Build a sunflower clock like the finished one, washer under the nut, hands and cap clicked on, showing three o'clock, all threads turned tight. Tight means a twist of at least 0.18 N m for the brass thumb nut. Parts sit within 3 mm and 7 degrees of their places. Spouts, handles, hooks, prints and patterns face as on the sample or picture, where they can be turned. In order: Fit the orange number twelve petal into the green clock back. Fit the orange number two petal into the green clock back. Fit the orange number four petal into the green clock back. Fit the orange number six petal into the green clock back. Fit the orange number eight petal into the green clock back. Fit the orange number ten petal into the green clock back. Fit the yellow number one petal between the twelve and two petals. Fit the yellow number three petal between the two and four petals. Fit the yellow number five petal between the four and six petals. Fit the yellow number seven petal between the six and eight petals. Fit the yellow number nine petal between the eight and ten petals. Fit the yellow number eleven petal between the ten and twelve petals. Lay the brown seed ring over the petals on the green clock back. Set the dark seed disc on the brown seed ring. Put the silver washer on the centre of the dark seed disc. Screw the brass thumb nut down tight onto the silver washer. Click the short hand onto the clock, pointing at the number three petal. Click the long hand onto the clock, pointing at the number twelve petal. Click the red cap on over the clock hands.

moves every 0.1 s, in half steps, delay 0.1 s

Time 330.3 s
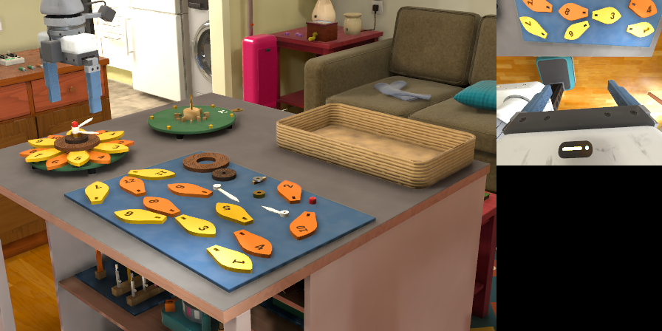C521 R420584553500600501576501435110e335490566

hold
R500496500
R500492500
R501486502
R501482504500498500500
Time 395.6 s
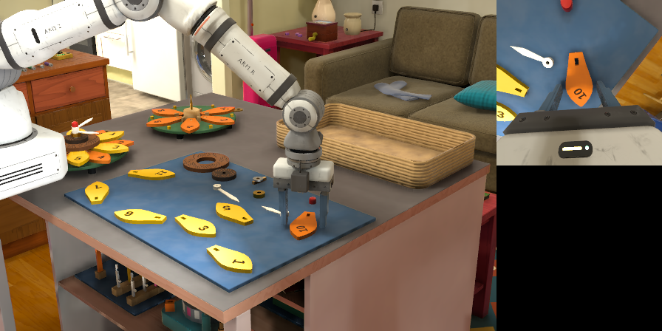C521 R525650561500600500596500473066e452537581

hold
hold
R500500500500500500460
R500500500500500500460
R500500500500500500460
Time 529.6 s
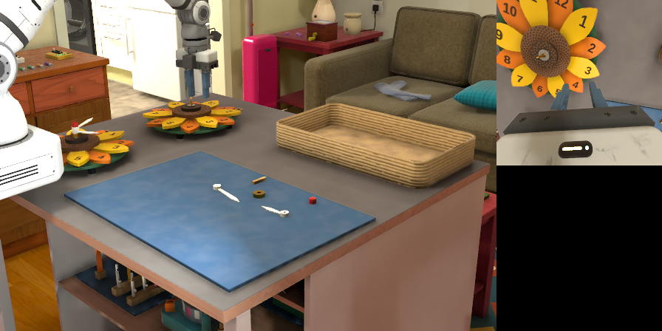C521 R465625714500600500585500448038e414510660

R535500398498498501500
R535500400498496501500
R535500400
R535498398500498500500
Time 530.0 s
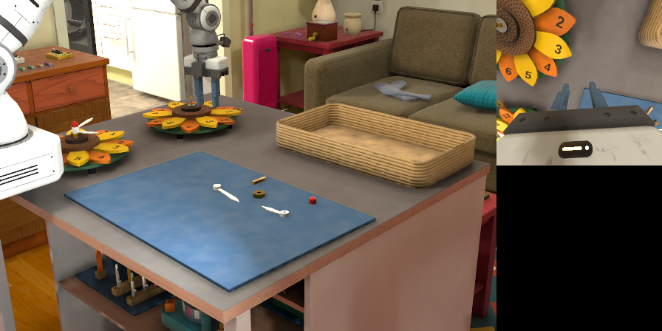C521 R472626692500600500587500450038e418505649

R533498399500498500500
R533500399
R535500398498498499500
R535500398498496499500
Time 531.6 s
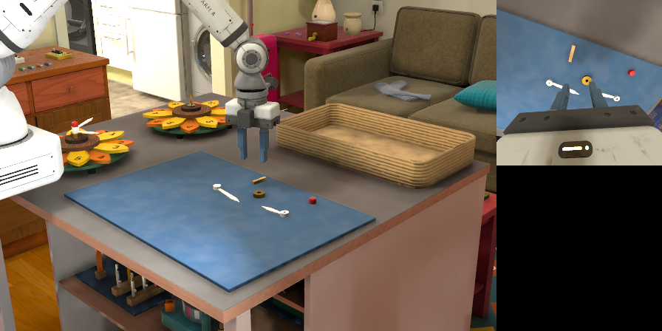C521 R501634607500600500590500457038e437509606

R504540484500500500500
R500526494
R502512499
R500504500
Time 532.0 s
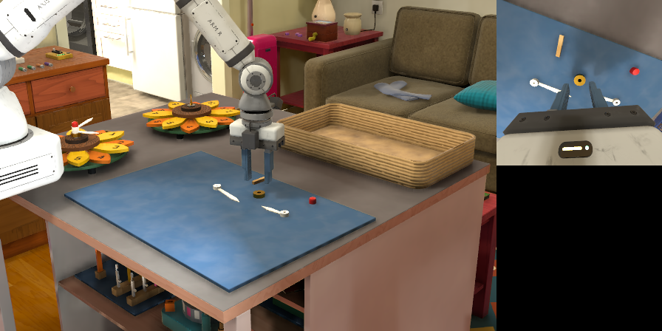C521 R503643603500600500590500457038e441515603

hold
hold
hold
R501508502500486500500
R501516502500472500500
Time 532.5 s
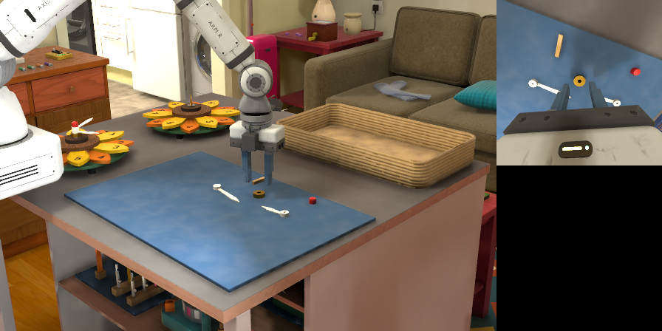C521 R503643603500600500590500457038e442515603

R501524502500468500500
R500528500500472500500
R500528500500482500500
R500522500
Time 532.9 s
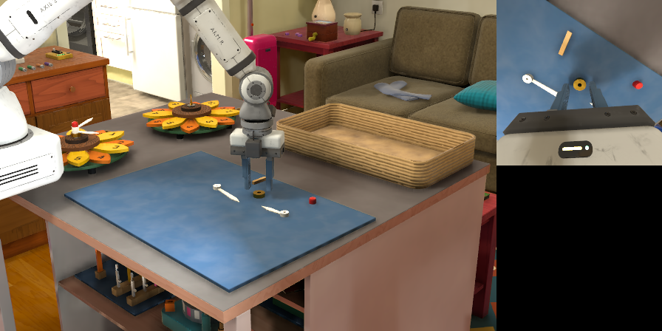C521 R503648603500600500597500477038e444518603

hold
R500502500
hold
R500500500500500500462
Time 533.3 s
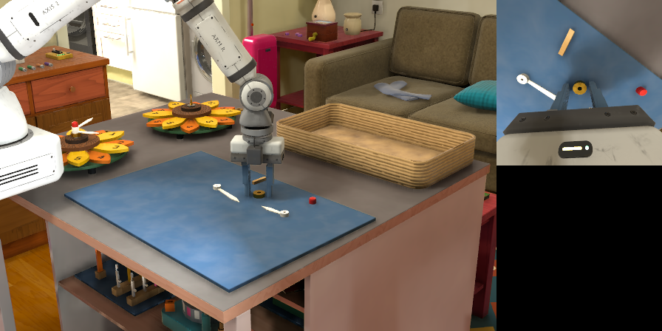C521 R503651603500600500598500480038e445520603

hold
hold
R500500500
hold
hold
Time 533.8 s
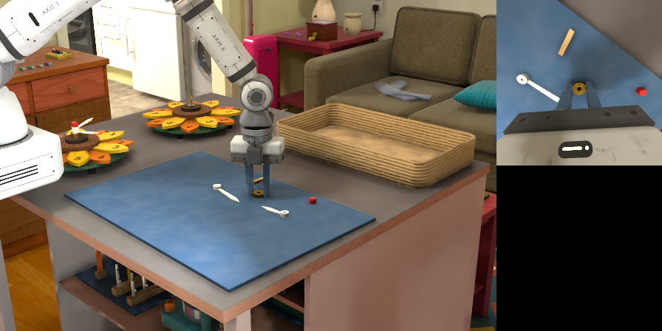C521 R503651603500600500598500480024e445520603

hold
hold
R500490500
R500474500
R500454500
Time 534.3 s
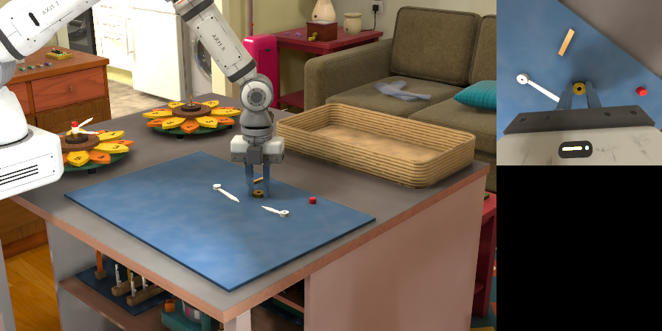C521 R503651603500600500598500480024e445520604

R499436502
R495424512500494500500
R491418526500486500500
R483424549500476500500
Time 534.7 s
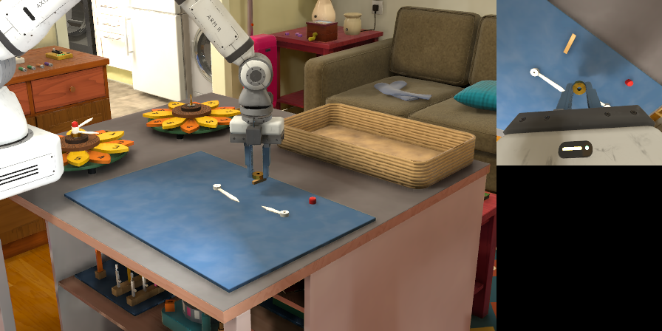C521 R503638604500600500598500481024e439512604

R477436569500466500500
R470456588500458500500
R467472599500452500500
R464488604501448502500
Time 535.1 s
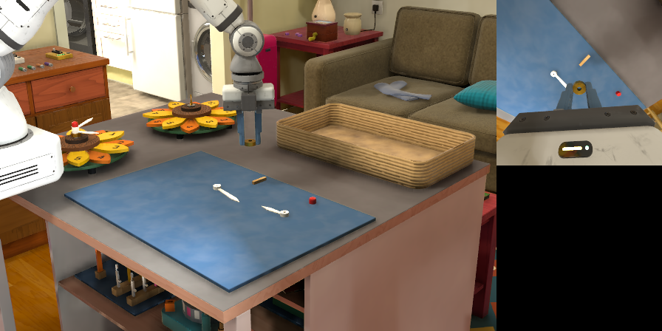C521 R498624618501600500600499505024e430502611

R464496604501448502500
R464500604500448500500
R465500606500448500500
R465500606500448500500
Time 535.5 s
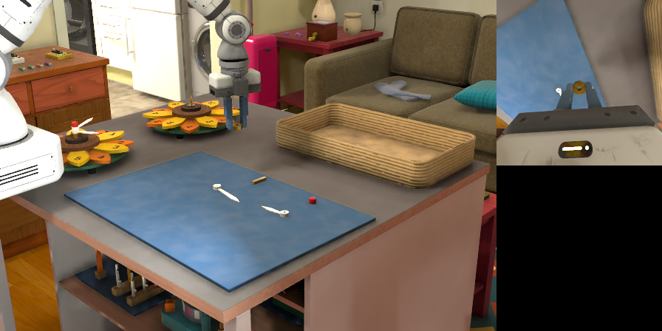C521 R490623640500600500590500543024e425500623

R465500606502450501500
R464500604502450501500
R464500604500448500500
R464500604500448500500
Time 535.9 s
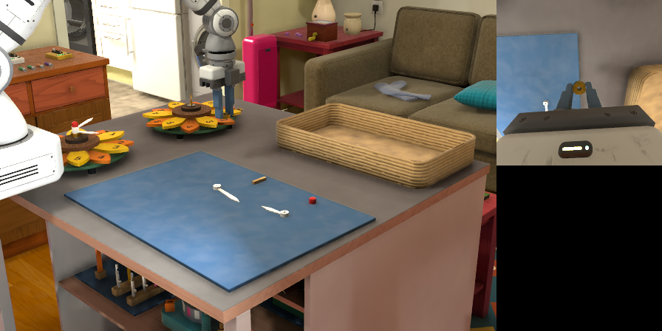C521 R482623663500600500568500574024e422500634

R464498604500448500500
R464498604502448499500
R465498606502448499500
R462500605501450502500
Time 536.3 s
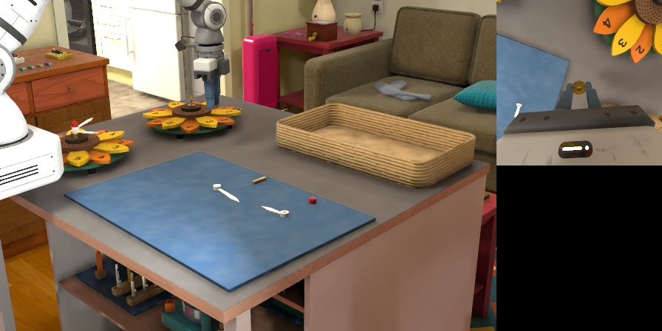C521 R474623686500600500534500594024e418503645

R464500604501450502500
R464500604500448500500
R464500604502448499500
R464500604502450499500
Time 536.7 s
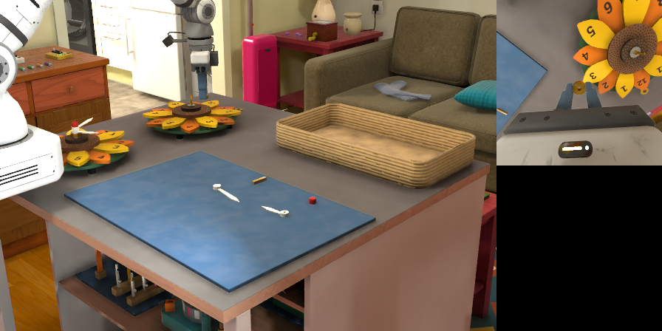C521 R466623708500600500496500600024e414508657

R465500602500450500500
R466502591500454500500
R471506579500462500500
R481512556502472499500
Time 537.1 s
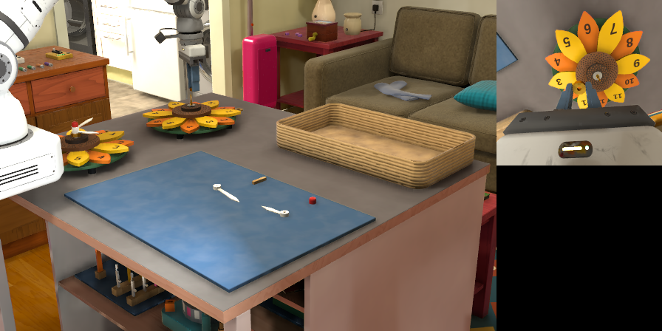C521 R459623730500600500460501592024e411515668

R489516534502482499500
R494514516
R497510505500498500500
R500506500
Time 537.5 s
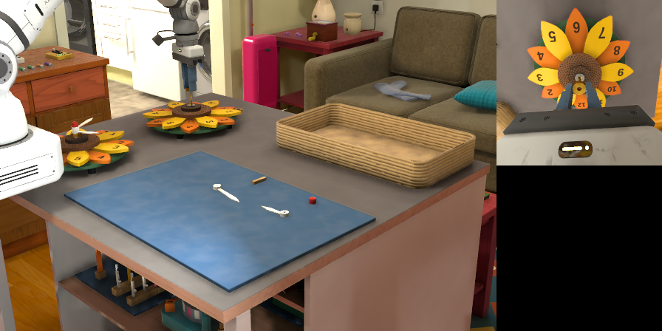C521 R456626739500600500447500585024e410520674

hold
hold
R499500498
hold
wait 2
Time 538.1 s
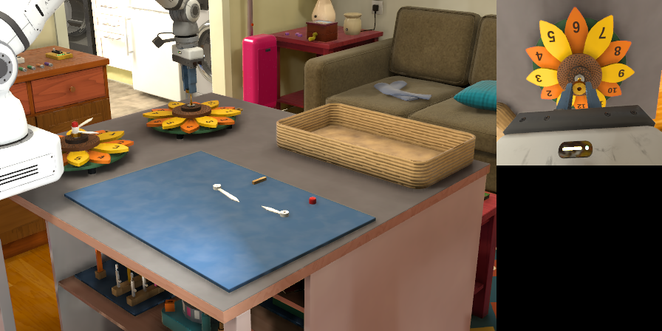C521 R456627739500600500447500584024e410521674

R500500500
R500504500
R500508500
R500510500
R500512500
R500512500
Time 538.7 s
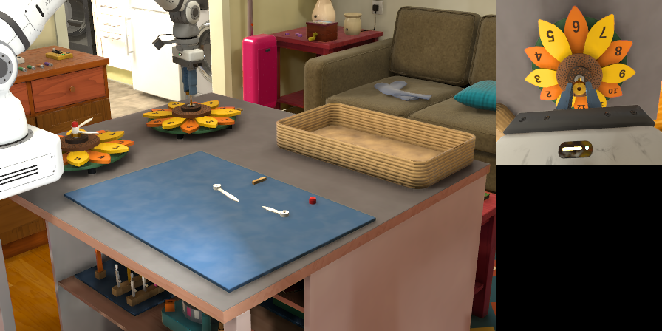C521 R456629739500600500447500585024e410522674

R500510500
R499510498
R499512498
R500512500
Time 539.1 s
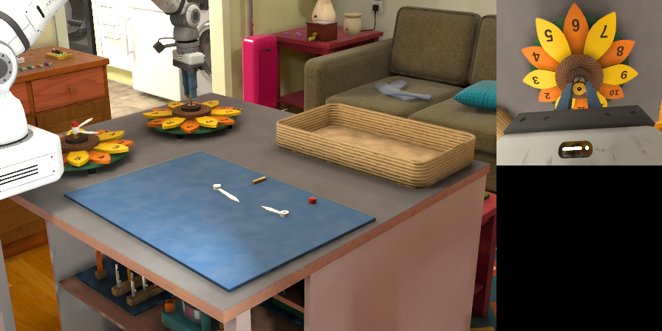C521 R456631739500600500447500585024e411523675

R500510500
R500510500
R498510501
R500510500
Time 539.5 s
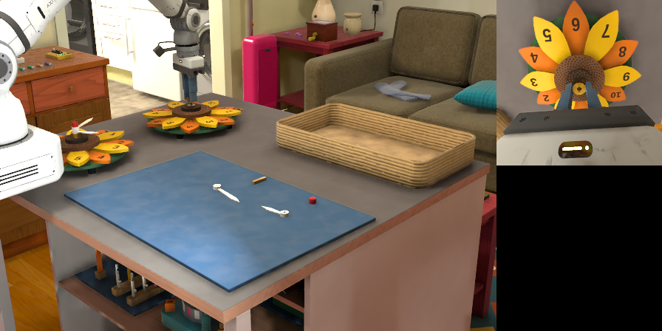C521 R456634739500600500447500585024e411524676

R500510500
R499508498
hold
hold
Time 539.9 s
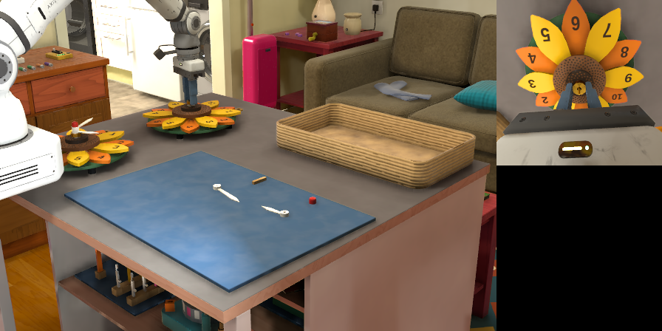C521 R456636739500600500447500585024e412525676

R498502501500528500500
R498502501500558500500
R498502501501584502500
R500502500502602501500
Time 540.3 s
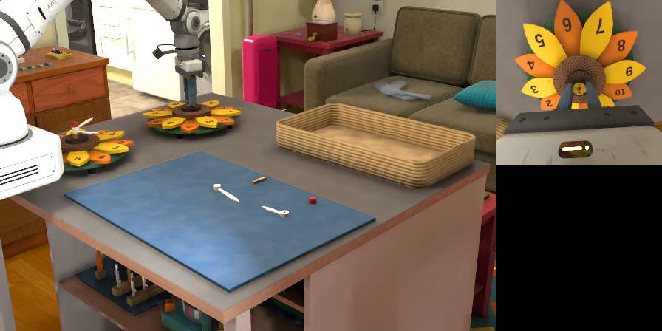C521 R456636739500600500465500594024e412525676

R500502500502612499500
R500502500502614499500
R500502500502612499500
R500502500500612500500
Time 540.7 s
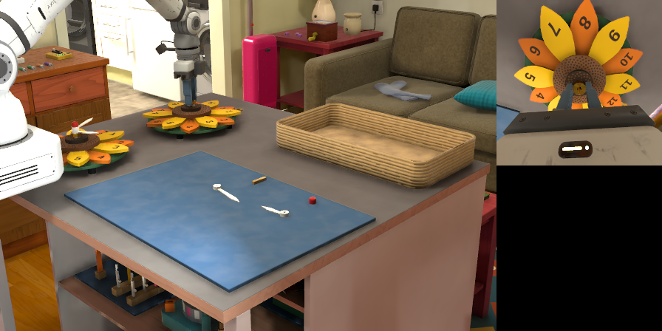C521 R456636739500600500542500591024e412525676

R500502500500612500500
R500502500502614499500
R500502500502614499500
R500502500502612499500
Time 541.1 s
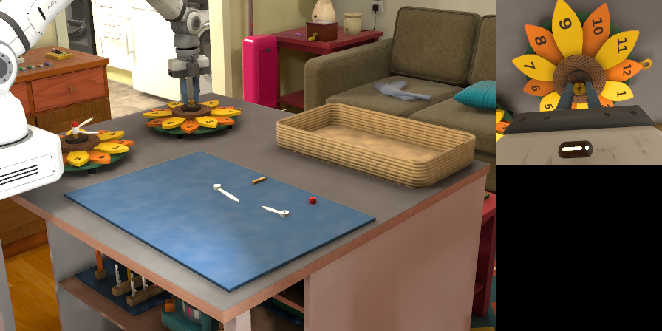C521 R456636739500600500595500530024e412526676

R500502500502612499500
R500502500502612499500
R499502498502612501500
R499502498502612501500
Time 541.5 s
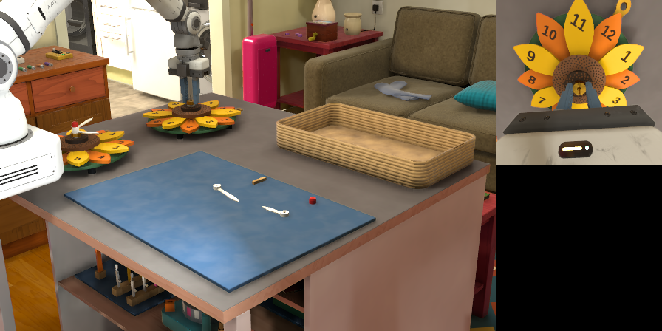C521 R456636739500600500587500450024e412526676

R499502498500612500500
R499502498500614500500
R499502498502614501500
R499502498502612501500
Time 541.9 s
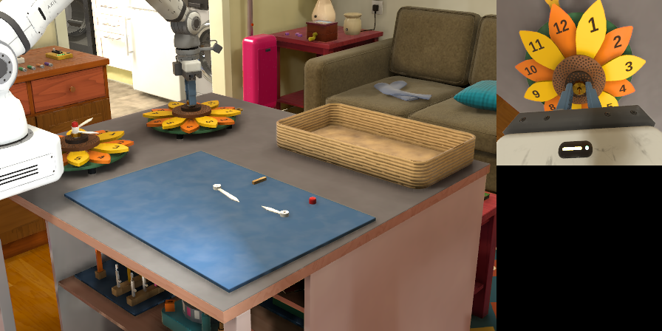C521 R456636739500600500521500402024e412526676

R499502498502612499500
R499502498500612500500
R499502498502612499500
R498502499502612499500
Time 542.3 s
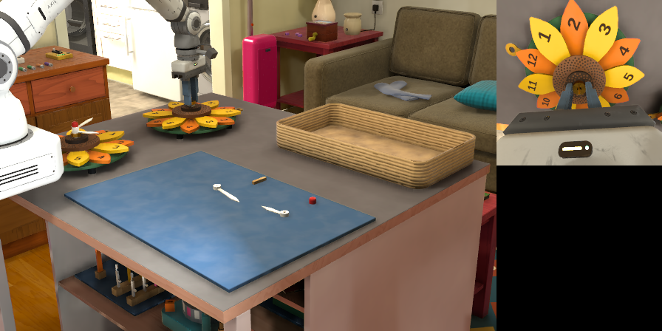C521 R456636739500600500442500419024e412526676

R498502499502612499500
R498502499502608499500
R498502499502594499500
R498502499500574500500
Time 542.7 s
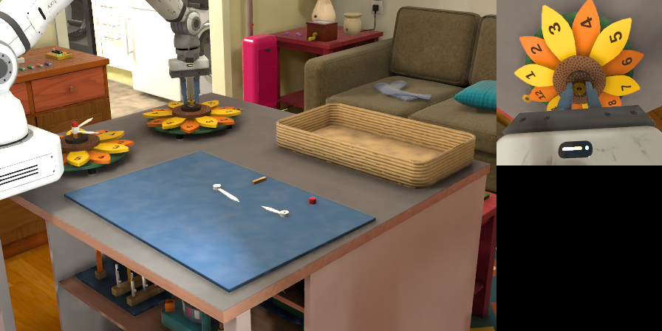C521 R456636739500600500401500487024e412525676

R498502499500542500500
hold
hold
hold
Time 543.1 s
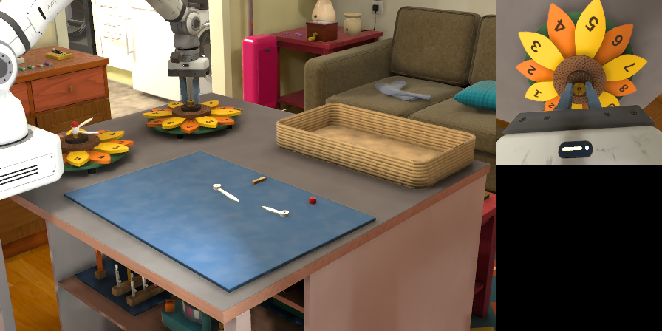C521 R456636739501600500402501522024e412525676

R500500500500500500500
hold
hold
hold
R500500500500500500512
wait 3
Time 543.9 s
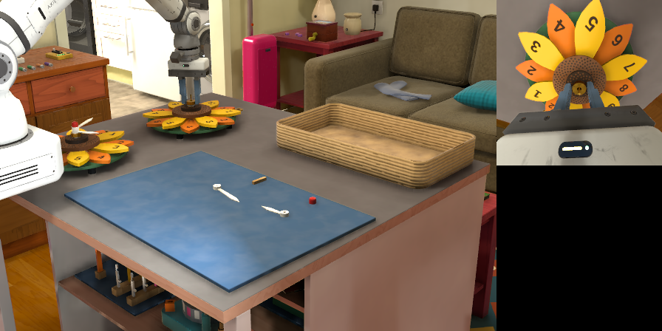C521 R456636739500600500403500522034e412525676

R500498500500488500500
R499500498500462500500
R499502498500434500500
R500500500500410500500
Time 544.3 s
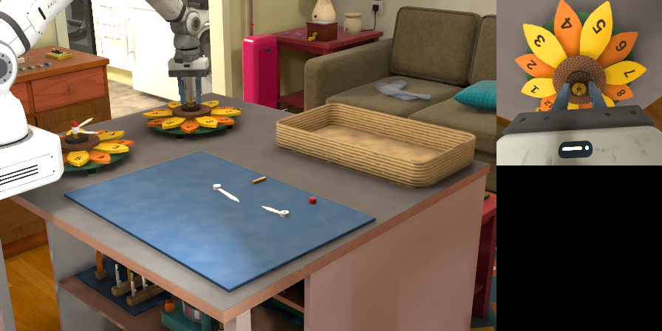C521 R456636739500600500400500504036e412525676

R500500500498396501500
R500500500498390501500
R500500500500388500500
R500498500500388500500
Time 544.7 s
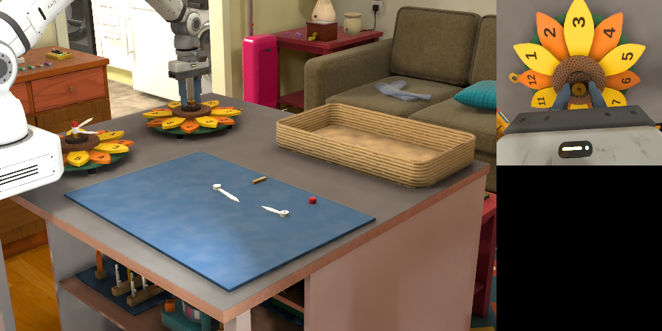C521 R456637739500600500426500433036e412526676

R500498500498388501500
R501500502498388501500
R500500500500388500500
R500498500500388500500
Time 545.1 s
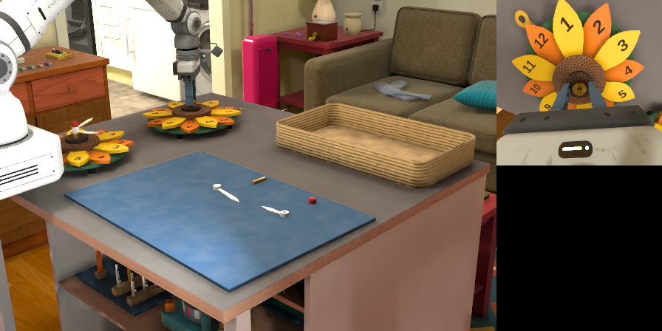C521 R456637739500600500500500400036e412526676

R500498500500388500500
R498500501498388501500
R498500501498388499500
R498498501499388498500
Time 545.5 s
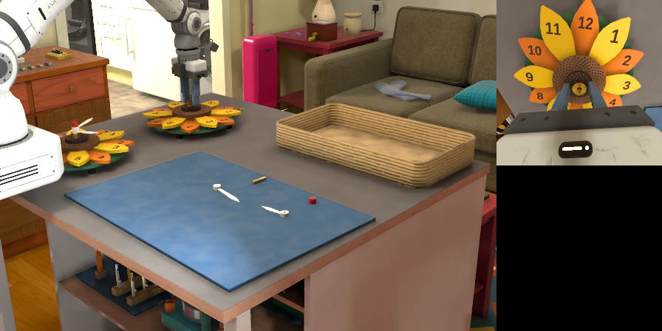C521 R456636739500600500574500433036e412526676

R499498498500388500500
R499500498498388501500
R500500500498388501500
R498500501500388500500
